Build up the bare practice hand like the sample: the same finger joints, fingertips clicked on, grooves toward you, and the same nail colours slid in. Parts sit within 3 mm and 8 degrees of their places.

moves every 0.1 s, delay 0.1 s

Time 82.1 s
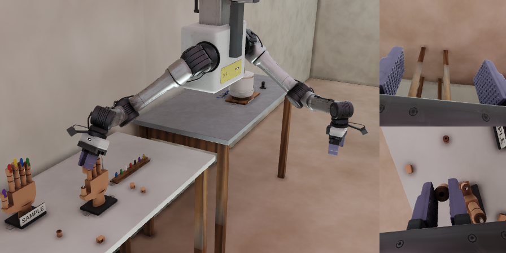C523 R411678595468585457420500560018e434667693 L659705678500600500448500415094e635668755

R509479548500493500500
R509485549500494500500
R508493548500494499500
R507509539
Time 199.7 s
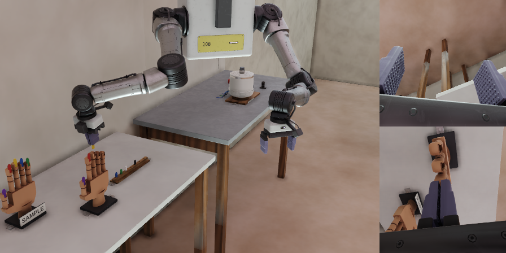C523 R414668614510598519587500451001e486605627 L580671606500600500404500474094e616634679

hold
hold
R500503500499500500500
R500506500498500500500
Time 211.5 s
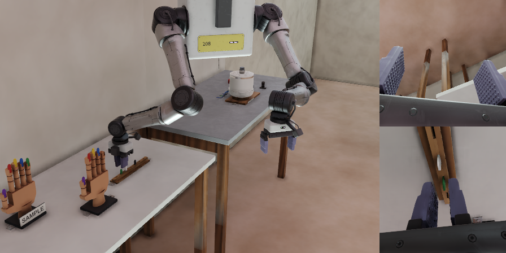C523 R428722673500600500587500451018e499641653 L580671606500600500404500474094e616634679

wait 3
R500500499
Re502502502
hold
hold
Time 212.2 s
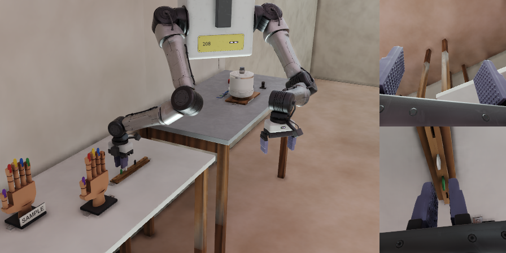C523 R428722673500600500587500451018e500641653 L580671606500600500404500474094e616634679

hold
R500506500
R501512501500500500482
R501514502
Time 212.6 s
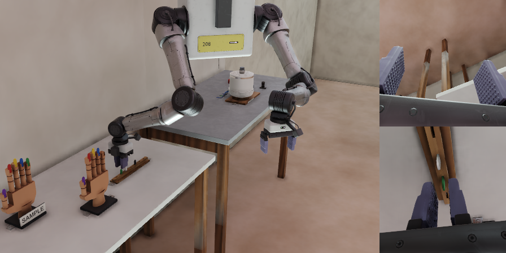C523 R428724673500600500587500451018e499642654 L580671606500600500404500474094e616634679

R500512501
R500507500
R500503500
hold
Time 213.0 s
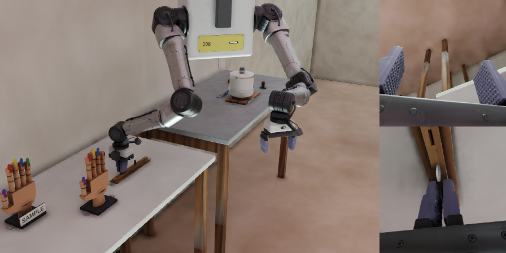C523 R428728673500600500587500451002e498643655 L580671606500600500404500474094e616634679

hold
hold
hold
R500494500
R500486500
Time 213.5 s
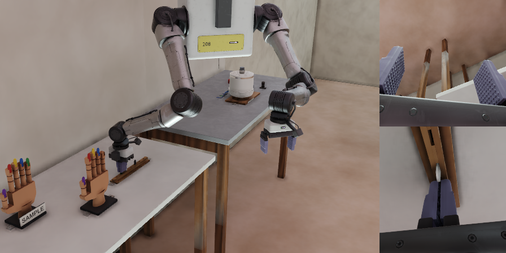C523 R428727674500600500587500451001e499643655 L580671606500600500404500474094e616634679

R500473498
R500463496
R499454489
R498451483
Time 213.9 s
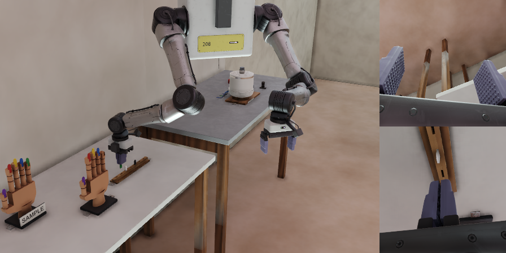C523 R428713672500600500587500451001e501637650 L580671606500600500404500474094e616634679

R497451476
R496455470
R496459464e503471481
R496462460e502472483
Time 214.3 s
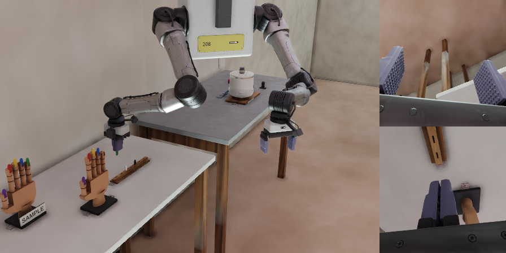C523 R426694660500600500587500451001e503625641 L580671606500600500404500474094e616634679

R496466458
R495468456
R495470454
R495472453
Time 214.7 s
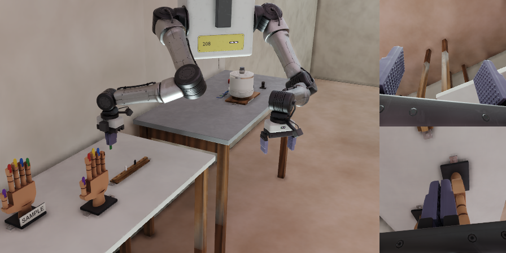C523 R423680642500600500587500451001e502613634 L580671606500600500404500474094e616634679

R495477456
R496483461
R497494473
R499503485
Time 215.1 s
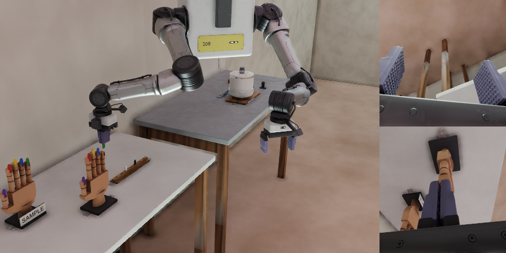C523 R420673626500600500587500451001e500606631 L580671606500600500404500474094e616634679

R500506495
R500503499
hold
hold
R500503501500499500500
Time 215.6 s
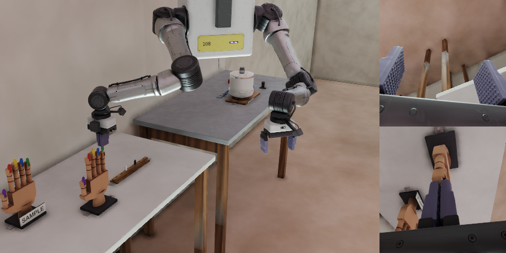C523 R420674625500600500587500451001e499606631 L580671606500600500404500474094e616634679

R500506501499498501500
R500509501
R500510500500499500500
R500510500
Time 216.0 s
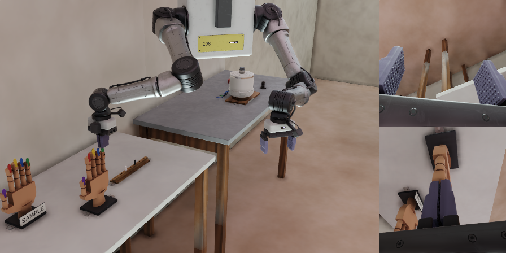C523 R420677625499600499588500452001e499609631 L580671606500600500404500474094e616634679

R499509500
hold
hold
hold
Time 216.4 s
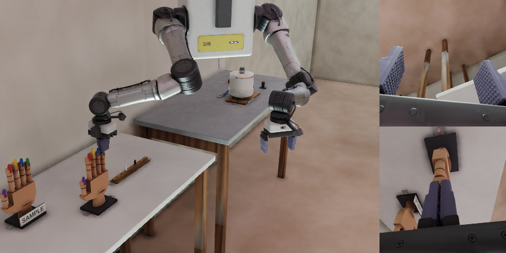C523 R420680625500600500588500453001e499610632 L580671606500600500404500474094e616634679

hold
R499500499500500500517
hold
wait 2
R500500500
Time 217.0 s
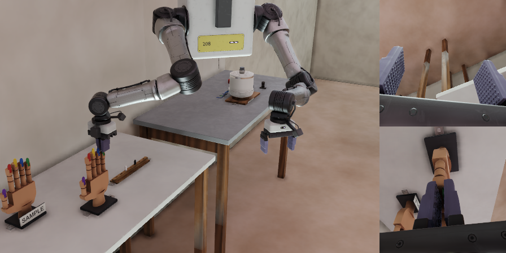C523 R420680625500600500588500453017e498610632 L580671606500600500404500474094e616634679

hold
hold
hold
R500493500500500500540
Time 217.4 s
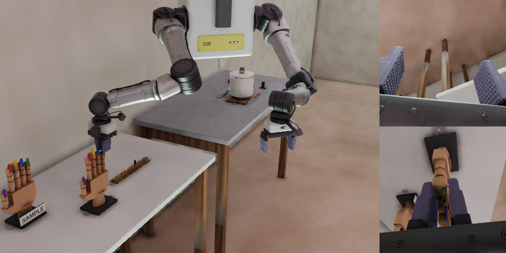C523 R420680625500600500588500453018e498610632 L580671606500600500404500474094e616634679

R501486499500499500540
R502479495500496500540
R504476491500492500540
R507477483500484500540
